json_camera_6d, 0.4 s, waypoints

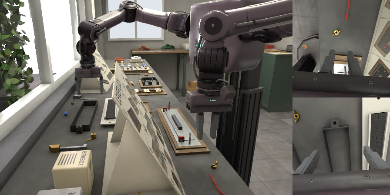R -266 -26 1062, 2 96 29, 100 -4 7, 95. L 167 101 621, 1 95 30, -99 4 -9, 27. Base. Camera 1191, -1 -96 -30
{"right": {"position": [-0.266, -0.026, 1.062], "rotation": [-0.083, -0.290, 0.953, 0.996, -0.042, 0.074], "gripper": 0.095}, "left": {"position": [0.167, 0.101, 0.621], "rotation": [0.101, 0.294, -0.950, -0.995, 0.037, -0.094], "gripper": 0.027}, "base": [0.000, 0.000, 0.000]}

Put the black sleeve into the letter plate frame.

{"right": {"position": [-0.275, -0.009, 1.067], "rotation": [-0.088, -0.289, 0.953, 0.996, -0.037, 0.081], "gripper": 0.095}, "left": {"position": [0.167, 0.101, 0.622], "rotation": [0.110, 0.288, -0.951, -0.994, 0.039, -0.104], "gripper": 0.027}, "base": [0.001, 0.001, 0.000]}
